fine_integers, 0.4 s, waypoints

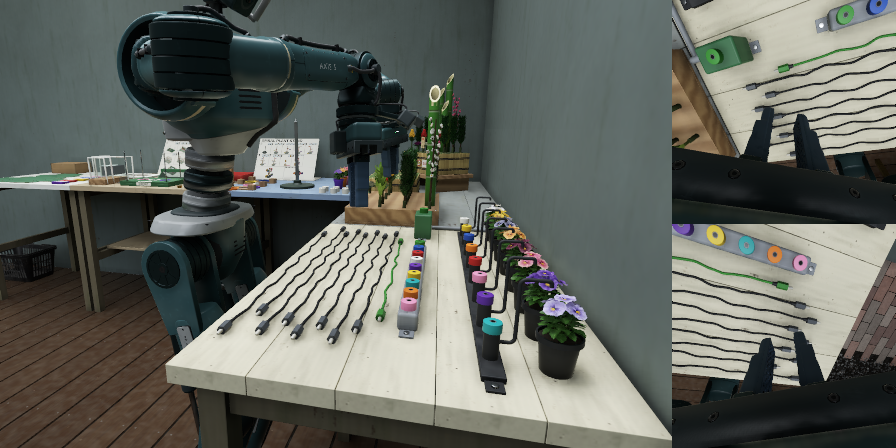R 396 -218 206, 5 -14 -99, 48 -87 15, 23. L 396 241 211, 6 13 -99, -48 -87 -14, 23. Base. Camera 527 -896 322, -24 95 -22, 97 24 0
39577,-21848,20635,29016,7458,283,2277,39592,24107,21101,-29059,7503,-362,2337,0,0,0

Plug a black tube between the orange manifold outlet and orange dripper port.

40089,-21924,16215,25415,11449,-3148,2277,40153,25648,16670,-25490,11500,3114,2337,-9,0,0
